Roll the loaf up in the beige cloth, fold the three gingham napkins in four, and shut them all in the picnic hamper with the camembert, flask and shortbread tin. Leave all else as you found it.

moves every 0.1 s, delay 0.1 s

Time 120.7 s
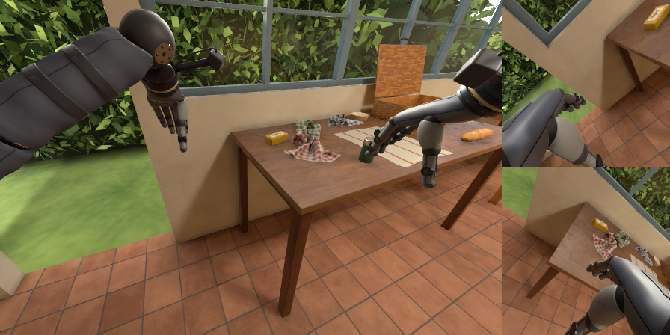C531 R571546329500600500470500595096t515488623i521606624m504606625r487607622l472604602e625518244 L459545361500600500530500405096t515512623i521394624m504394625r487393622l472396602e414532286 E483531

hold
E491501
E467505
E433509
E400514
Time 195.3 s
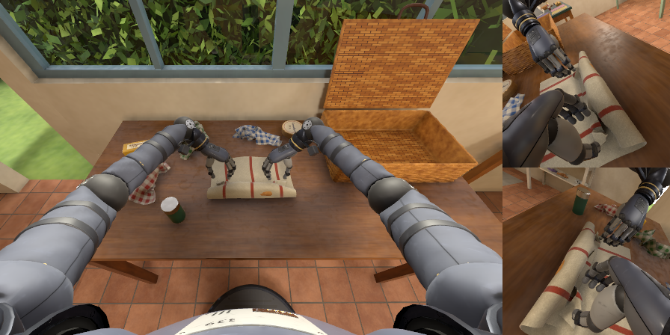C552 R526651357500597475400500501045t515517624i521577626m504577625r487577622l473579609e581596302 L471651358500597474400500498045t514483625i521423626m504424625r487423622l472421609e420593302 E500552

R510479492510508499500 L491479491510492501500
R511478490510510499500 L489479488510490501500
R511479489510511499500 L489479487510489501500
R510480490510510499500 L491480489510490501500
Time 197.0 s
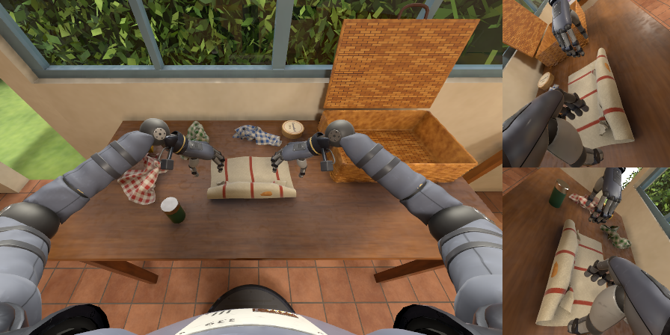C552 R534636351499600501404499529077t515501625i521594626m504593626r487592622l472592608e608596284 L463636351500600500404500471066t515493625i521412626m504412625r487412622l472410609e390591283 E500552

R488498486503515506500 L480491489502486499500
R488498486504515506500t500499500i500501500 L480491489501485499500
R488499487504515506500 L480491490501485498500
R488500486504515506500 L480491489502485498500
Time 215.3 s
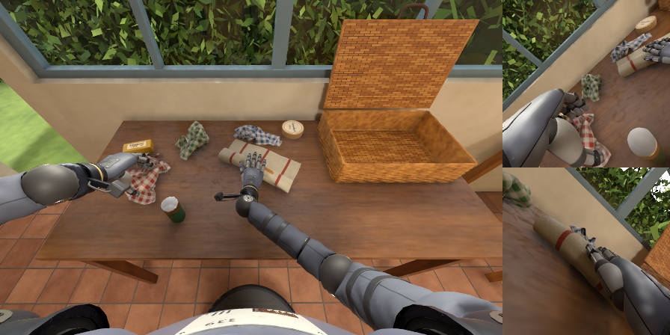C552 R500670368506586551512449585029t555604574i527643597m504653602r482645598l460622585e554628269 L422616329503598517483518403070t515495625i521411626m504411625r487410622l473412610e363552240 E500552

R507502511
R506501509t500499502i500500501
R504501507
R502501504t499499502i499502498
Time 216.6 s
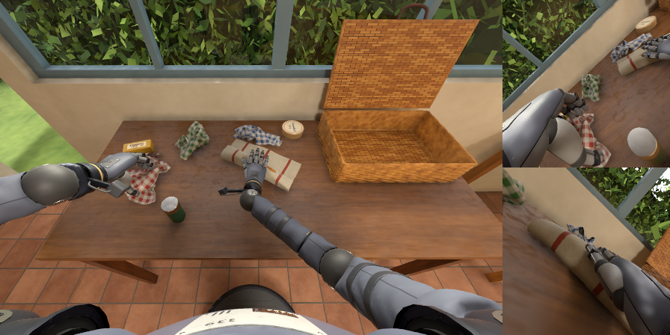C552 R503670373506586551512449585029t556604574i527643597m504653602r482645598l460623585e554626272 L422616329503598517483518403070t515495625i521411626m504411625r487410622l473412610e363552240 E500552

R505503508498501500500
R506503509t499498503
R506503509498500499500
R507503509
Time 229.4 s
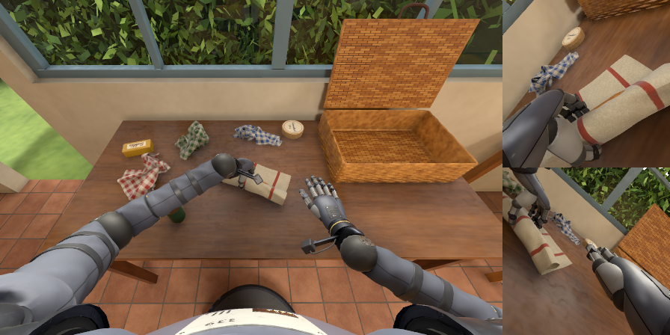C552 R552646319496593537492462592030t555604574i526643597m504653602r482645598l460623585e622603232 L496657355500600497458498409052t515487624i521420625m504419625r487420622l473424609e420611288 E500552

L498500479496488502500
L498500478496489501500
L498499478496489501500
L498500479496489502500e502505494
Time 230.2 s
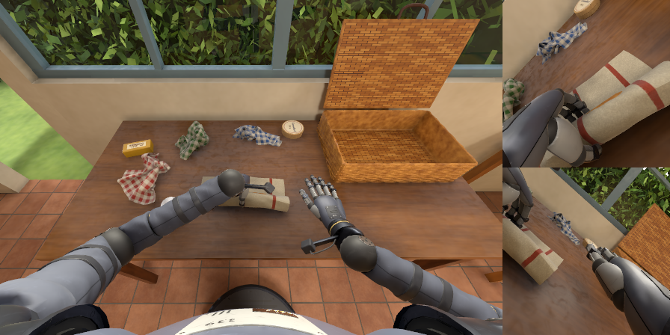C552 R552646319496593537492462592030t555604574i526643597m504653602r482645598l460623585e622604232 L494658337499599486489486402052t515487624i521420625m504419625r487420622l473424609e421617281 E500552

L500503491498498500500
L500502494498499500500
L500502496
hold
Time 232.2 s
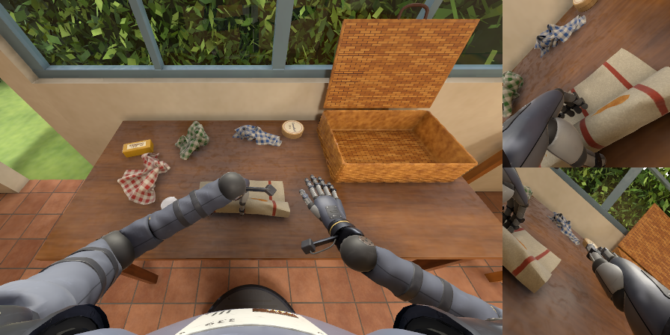C552 R552646319496593537492462592030t555604574i526643597m504653602r482645598l460623585e622604232 L494658333499598483492483402080t515501625i521406625m504406625r487405622l472406607e422618279 E500552

hold
L500498500
R499500500 L500496500501500500500
R498500499 L500489500502500500500
R497500499 L499483500503500500500
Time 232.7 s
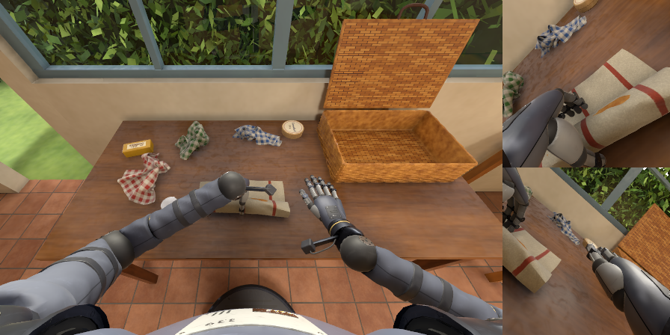C552 R552646319496593537492462592030t555604574i526643597m504653602r482645598l460623585e622604232 L494657333499599483492483402080t515501625i521406625m504406625r487405622l473407608e422618279 E500552

R496500499 L499479501504500500500
R495500499 L499478501504500500500
R495500499 L496477500504500499500
R495500499 L492477500504501499500
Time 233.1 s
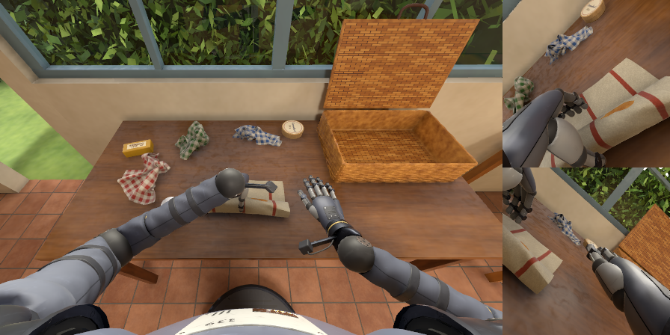C552 R550646319496593537492462592030t555604574i526643597m504653602r482645598l460623585e621605232 L494650334499599488492488401080t515501625i521406625m504406625r487405622l473407608e421617281 E500552

R495500498 L483478500504501500500e482492501
R495500498 L474478500505501500500e474489498
R494500498 L469477500505501499500
R491501498 L467477499505502499500
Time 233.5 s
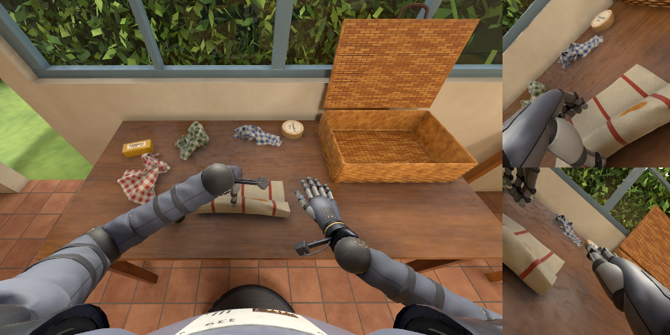C552 R548646318496593537492462592030t555604574i526643597m504653602r482645598l460623585e619607231 L487639334499600495491495401080t515501625i521406625m504406625r487405622l473407608e414614281 E500552

R484502497500498499500e490511504 L466478499506502500500
R477503496500497499500e486515505 L467479499506502500500
R472505495500497500500e481518503 L467479500505502499500
R469506494500497500500e478519502 L465481500504501499500
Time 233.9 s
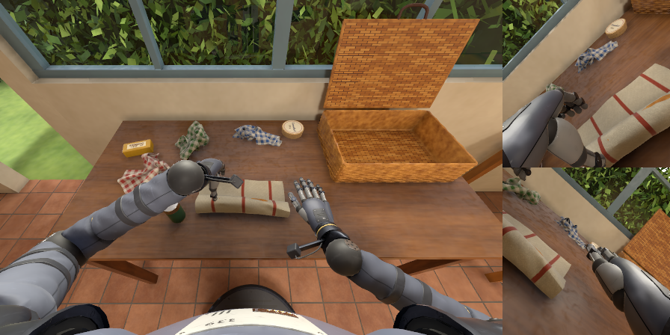C552 R542647317496593537489462592030t555604574i526643597m504653602r482645598l460623585e615611233 L473629334500600504488504401080t515501625i521406625m504406625r487405622l473407608e399608276 E500552

R468505494500497500500 L463485499504501500500
R468505494500497500500 L462489498503501500500
R469506494500497500500 L461491497502501500500
R469506494500497501500 L461492497502501499500
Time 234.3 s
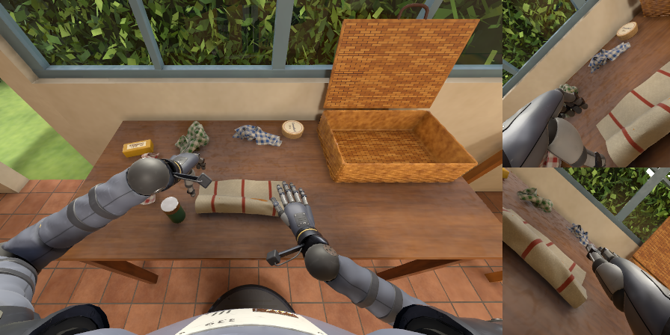C552 R528650315495593537485462592030t555604574i526643597m504653602r482645598l460623585e605620233 L457622334501599510486510402080t515501625i521406625m504406625r487405622l473407608e385599267 E500552

R468506494500497500500 L461493497502501499500
R468506495500497500500e476513505 L461494497502501500500
R469507497e476512506 L460493497503501500500
R470508498500499500500 L461493498
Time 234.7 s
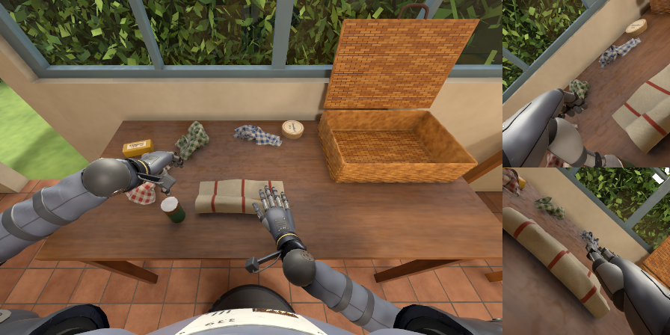C552 R516652312493593537482463591030t555604574i526643597m504653602r482645598l460623585e594626234 L442620333502599513485513402080t515501625i521406625m504406625r487405622l473407608e371584253 E500552

R471508498 L464493498502500499500
R474507499 L468494498502501499500
R483505500 L478496498
R491502501 L489498499
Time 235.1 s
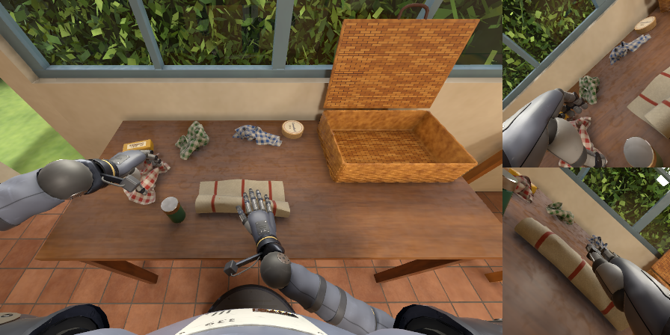C552 R502655312493593537481463591030t555604574i526643597m504653602r482645598l460623585e583631235 L425616332503599517483517403080t515501625i521406625m504406625r487405622l473407608e364561242 E500552

R497501501
L499500500
hold
hold
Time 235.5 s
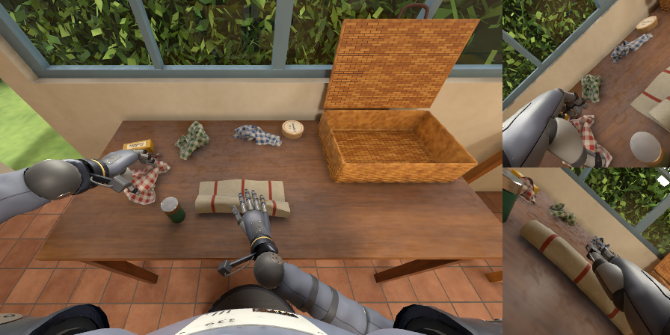C552 R499656312493593537481463591030t555604574i526643597m504653602r482645598l460623585e580631235 L422616331503599517483517403080t515501625i521406625m504406625r487405622l473407608e363555241 E500552

R499504500
R497509501500501501500
R495515502500502501500
R494517503500502500500
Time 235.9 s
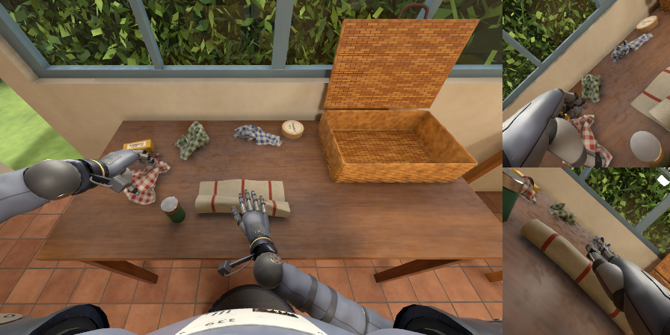C552 R499657312493593537481462591030t555604574i526643597m504653602r482645598l460623585e579631235 L422616331503599517483517403080t515501625i521406625m504406625r487405622l473407608e363555241 E500552

R495516503
R497513502500501500500e497501503
R499510502
R500508502
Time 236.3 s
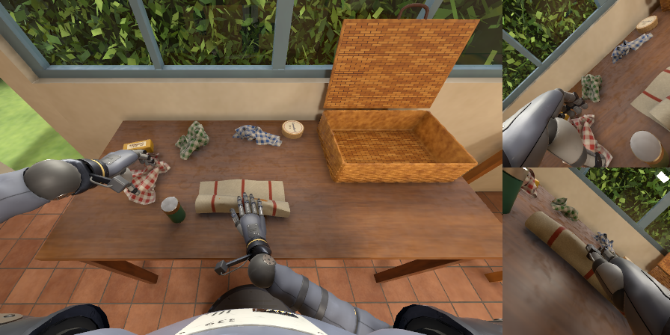C552 R497665313493593537483462591030t555604574i526643597m504653602r482645598l460623585e577632235 L422616331503599517483517403080t515501625i521406625m504406625r487405622l473407608e363555241 E500552

R500506502
R500506503
R500506506
R500505510i501497504l500500501
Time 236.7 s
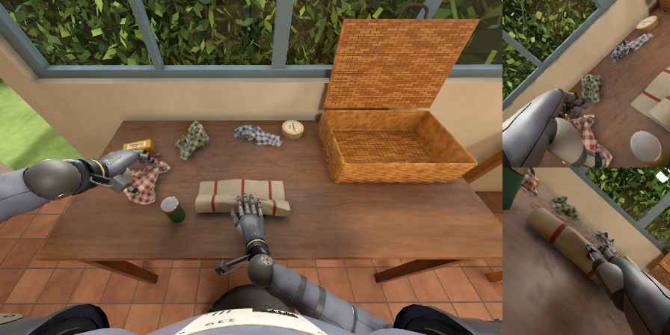C552 R497667314493592538484462591031t555604574i526646594m504654602r482645598l460623584e576632236 L422616331503599517483517403080t515501625i521406625m504406625r487405622l473407608e363555241 E500552

R500505512i501496505
R500505512i501495506
R500505512l501497503
R500505512i501494507l501498503
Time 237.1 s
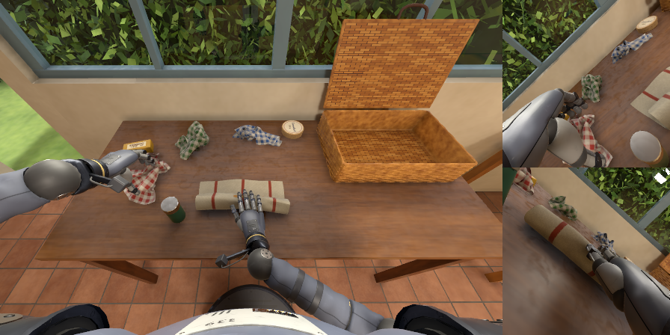C552 R496668319493592539484460590031t555604574i526646594m504654601r482645597l460625583e575633238 L422616331503599517483517403080t515501625i521406625m504406625r487405622l473407608e363555241 E500552

R500505512l501497504
R500506512i501494506
R500506512i501494506l501496504
R500507512i501495506
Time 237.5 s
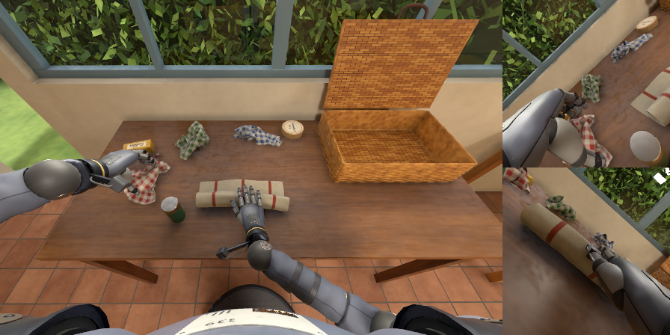C552 R496667324493592539484460590030t555604574i526644596m504654601r482645597l460624584e574633242 L422616332503599517483517403080t515501625i521406625m504406625r487405622l473407608e363555241 E500552

R500507512
R500507512
R500507511e498499513
R500507511t500500501i502495506e498499513 L500500501
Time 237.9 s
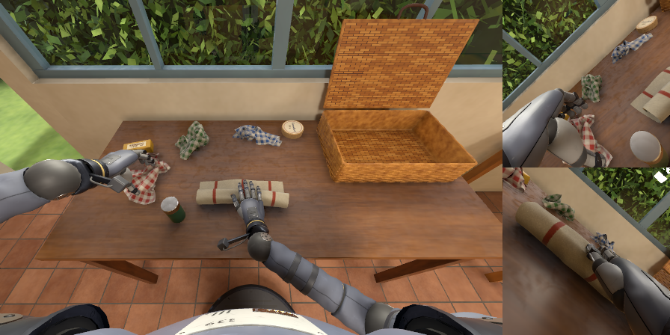C552 R496668330492592539484460590030t555604573i526644596m504654601r482645597l460621587e573633245 L422616331503599517483517403080t515501625i521406625m504406625r487405622l473407608e363555241 E500552

R500507511i502495506l500501499e497499512
R500507511t500499503l499502498
R500507512
R499507512t502497504i501497502
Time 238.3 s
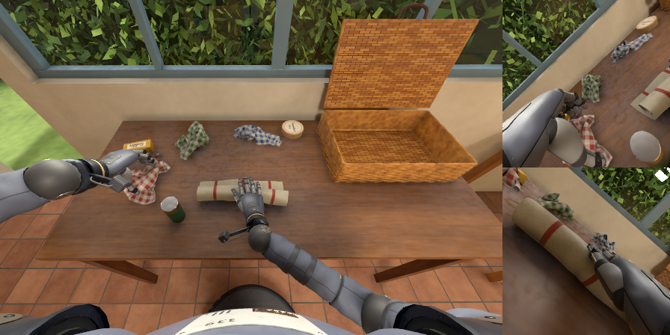C552 R496668335491592539485460590027t554606572i527642599m504654601r482645597l460622586e572632250 L422616332503599517483517403080t515501625i521406625m504406625r487405622l473407608e363555241 E500552

R499507511i501499500
R500507511i500502498
R500508510t505496504i499504496
R500508507t506495505i499503496
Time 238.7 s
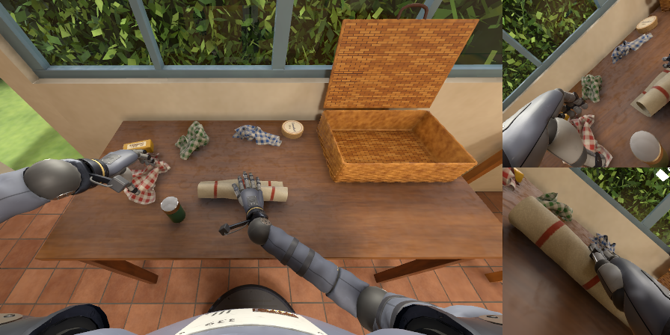C552 R496668340491592539484460590025t552607572i528640601m504654601r482645597l460623585e571632253 L422616332503599517483517403080t515501625i521406625m504406625r487405622l473407608e363555242 E500552

R501508503t507495505
Rt507494505i500501499
Rt506494505
Rt503496506
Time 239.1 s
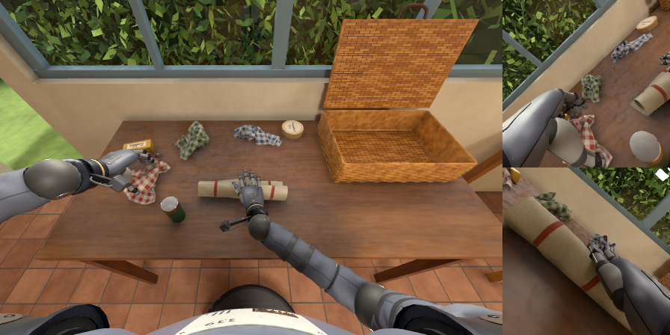C552 R496667342491592539485460590028t555606572i527643597m504654601r482645597l460623585e570631254 L422616332503599517483517403080t515501625i521406625m504406625r487405622l473407608e363555242 E500552

Rt500496507
Rt503495507
Rt507493506
Rt507493506
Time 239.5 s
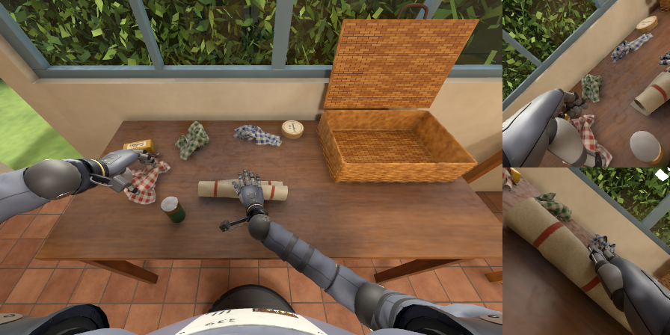C552 R496667342490592539485460590028t554605573i527643597m504654601r482645597l460623585e571631255 L422616332503599517483517403080t515501625i521406625m504406625r487405622l473407608e363555242 E500552

Rt507493506
hold
Rt505494506
Rt506493506
R500509499
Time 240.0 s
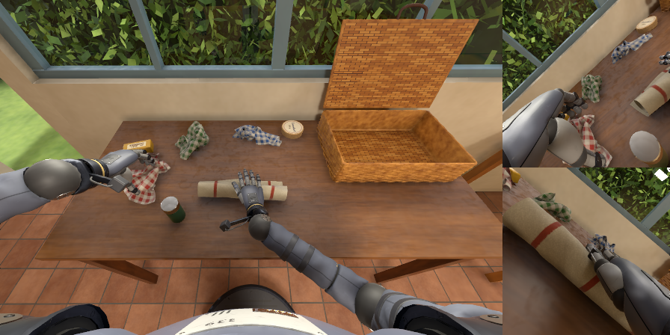C552 R496667342490591539485460590029t555604574i527643597m504654601r482645597l460623585e571631255 L422615332503599517483517403080t515501625i521406625m504406625r487405622l473407608e363555242 E500552

R500505499
R500501499t506494505
R499498500t505496504
R499494500
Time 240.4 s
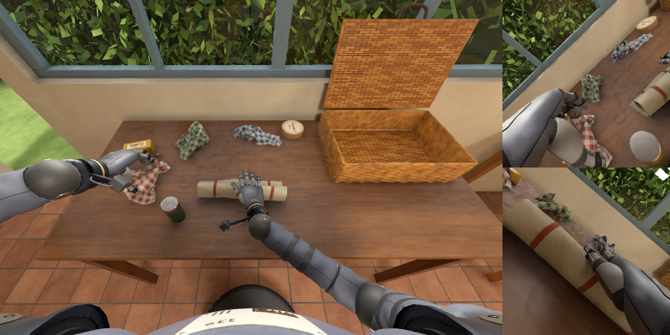C552 R496666342490592539485460591032t557602576i527643597m504654601r482645597l460623585e571631254 L422616332503599517483517403080t515501625i521406625m504406625r487405622l473407608e363555241 E500552

R499491499t502499501
R500488498t499500500
R501489495t495504497
R501492490t495505496e504499498
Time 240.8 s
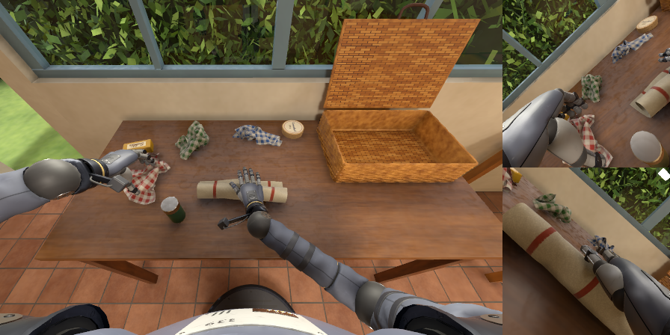C552 R496662341493593537484462591035t561599579i527643597m504654602r482645597l460623585e571631255 L422616331503599517483517403080t515501625i521406625m504406625r487405622l473407608e363555241 E500552

R501496485
R501497481
R501498480t500500499
R501499482
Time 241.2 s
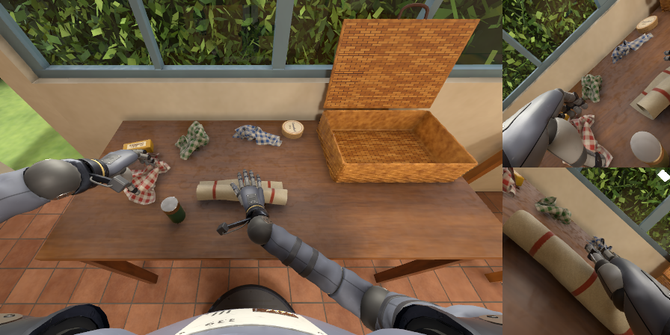C552 R496660335493593537484462591030t556603575i527643597m504654602r482645597l460623585e573631252 L422616331503599517483517403080t515501625i521406625m504406625r487405622l473407608e363555241 E500552

R501500487t499500500
R501500493
hold
R500500499
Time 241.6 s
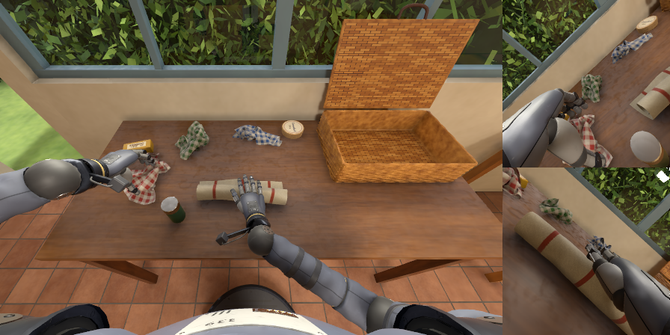C552 R497660330493593537484462591030t556603574i527643597m504654602r482645597l460623585e574632248 L422616331503599517483517403080t515501625i521406625m504406625r487405622l473407608e363555241 E500552

hold
hold
R500503497
R501506493
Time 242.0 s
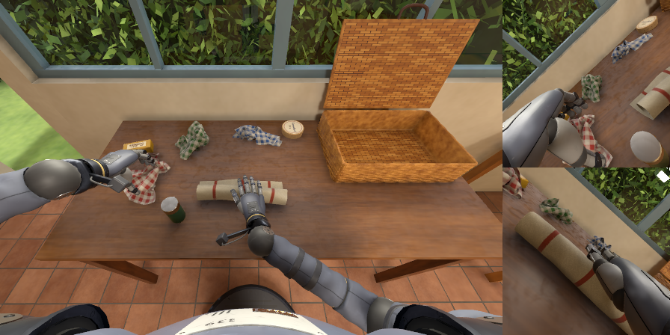C552 R497660329493593537484462591030t555604575i527643597m504654602r482645597l460623585e574632247 L422616331503599517483517403080t515501625i521406625m504406625r487405622l473407608e363555241 E500552

R501510491
R501511491
R501511494
R500509498
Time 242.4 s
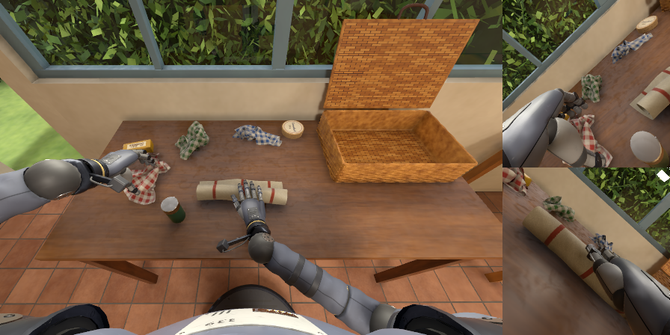C552 R497664325493593537484462591030t555604575i527643597m504654602r482645597l460623585e575632244 L422616331503599517483517403080t515501625i521406625m504406625r487405622l473407608e363555241 E500552

R500508501e501500503
R500507503
R501507504
R500506505
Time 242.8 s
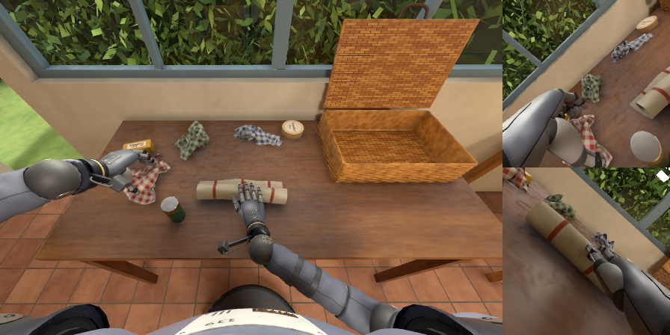C552 R497666326493592538484462591031t555604575i527646594m504654601r482645597l460623585e575632244 L422616331503599517483517403080t515501625i521406625m504406625r487405622l473407608e363555241 E500552

R500505508i500497504m500499501
R500504511i500496505
R500503512l501498502
R500503512i501495506l501498503
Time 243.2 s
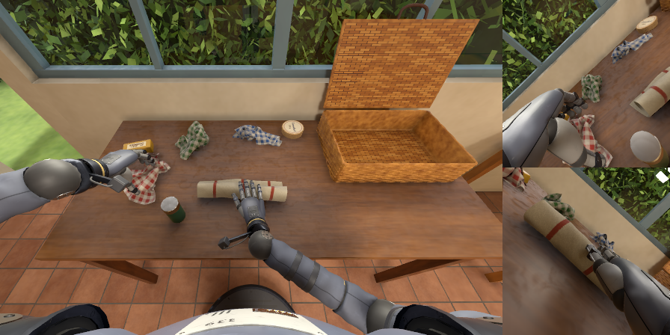C552 R497667330493592538484461591031t555604575i526646594m504653602r482645597l459624583e574632246 L422616332503599517483517403080t515501625i521406625m504406625r487405622l473407608e363555241 E500552

R499503512l501498503
R499502512i501495505
R499502512i501495505
R499503512l501498502
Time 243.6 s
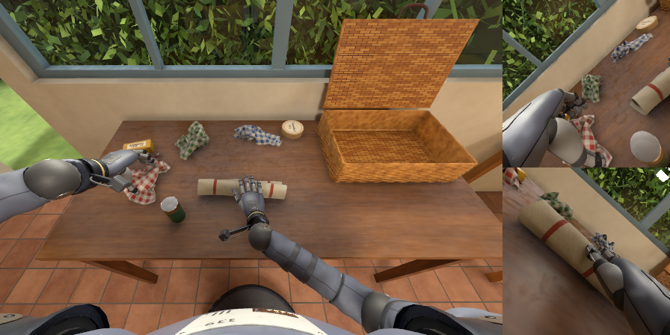C552 R497667335493592538484461591030t555604575i526644597m504653602r482645597l460623585e573632250 L422616332503599517483517403080t515501625i521406625m504406625r487405622l473407608e363555241 E500552

R499502512
R500501511
R500500511i501499502l500500499
R499500512i501500501
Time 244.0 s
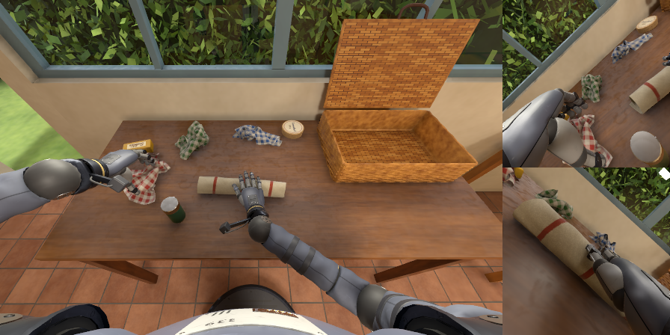C552 R497667340493593537484462591029t555604575i527641599m504653602r482645597l461621587e571631253 L422616331503599517483517403080t515501625i521406625m504406625r487405622l473407608e363555241 E500552

R499500513i501500500l500501499e498497512
R500500512i501500499e499497512
R501500512t501500500i500501498l500501499
R500501512i499502498
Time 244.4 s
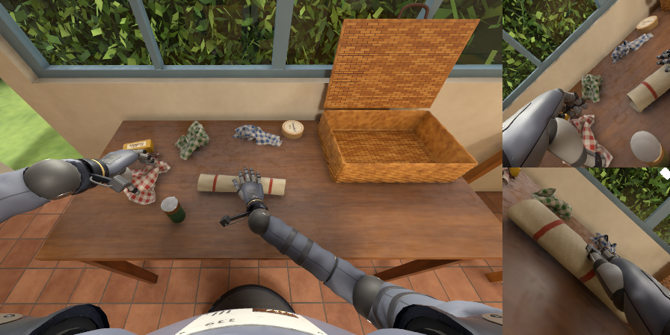C552 R497667345493593537484462591028t555604575i528641600m504653602r482645597l461622586e571630258 L422616331503599517483517403080t515501625i521406625m504406625r487405622l473407608e363555241 E500552

R500501512t501500500i499502498
R500501512
R500502512
R500503513t501499501
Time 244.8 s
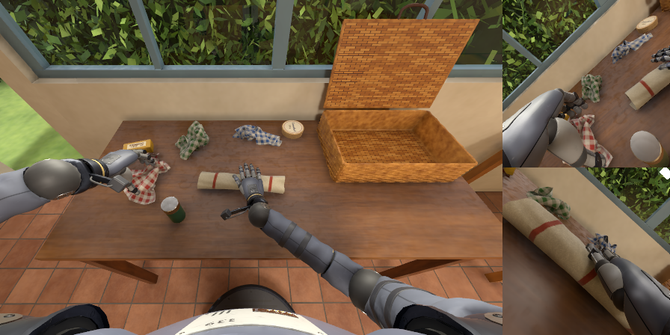C552 R497667351493592537484462591029t555605573i527643597m504653602r482645597l460623585e569630261 L422616332503599517483517403080t515501625i521406625m504406625r487405622l473407608e363555241 E500552

R500503512
R499502512
R499502512
R500502511t502498502
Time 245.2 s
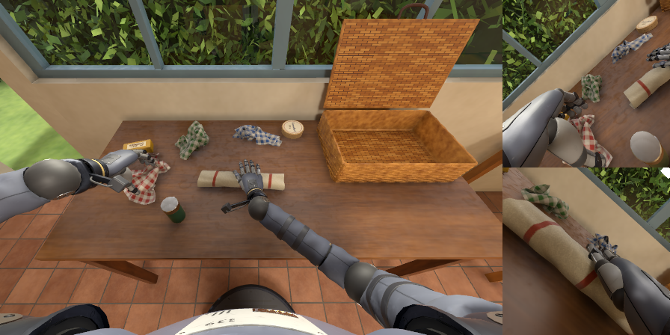C552 R496668356493593537484462591029t555605574i527643597m504653602r482645597l460623585e567629264 L422616331503599517483517403080t515501625i521406625m504406625r487405622l473407608e363555241 E500552

R500502509
R500503507
R500503504
hold
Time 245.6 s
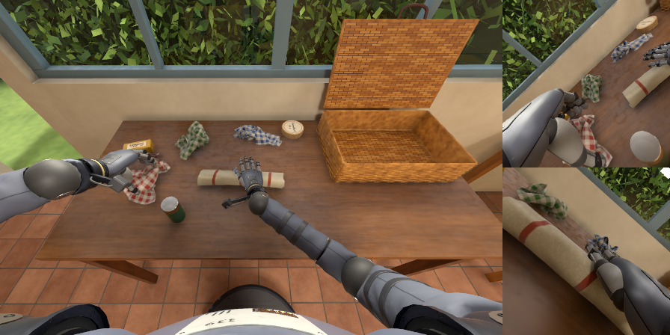C552 R496668360492592537484462591030t556604574i527643597m504653602r482645597l460623585e566628267 L422616332503599517483517403080t515501625i521406625m504406625r487405622l473407608e363555241 E500552

hold
R500502500t500499501
R500501500
R500497501
R500492501
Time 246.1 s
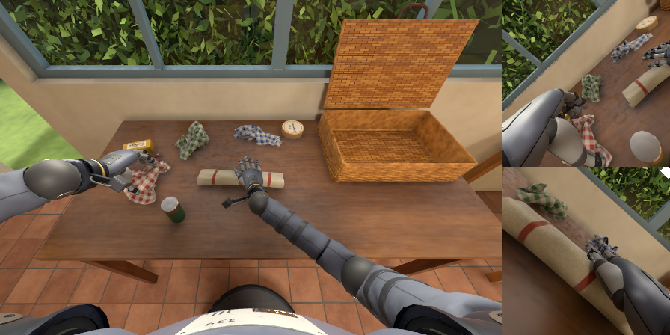C552 R496667360492593537484462591030t556603575i527643597m504653602r482645597l460623585e566628267 L422616332503599517483517403080t515501625i521406625m504406625r487405622l473407608e363555241 E500552

R499488501
R499486500t499501499e503497506
R500485501
R500484501
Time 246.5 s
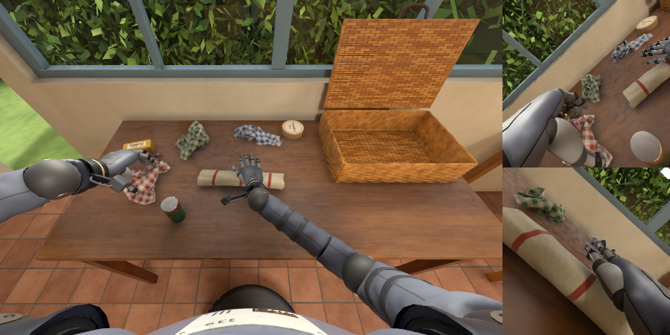C552 R496662360493593537483462591030t556603575i527643597m504653602r482645597l460623585e567627269 L422616331503599517483517403080t515501625i521406625m504406625r487405622l473407608e363555241 E500552

R500482500498501499500
R500479499496502499500
R499475499495503499500
R498472499494503499500
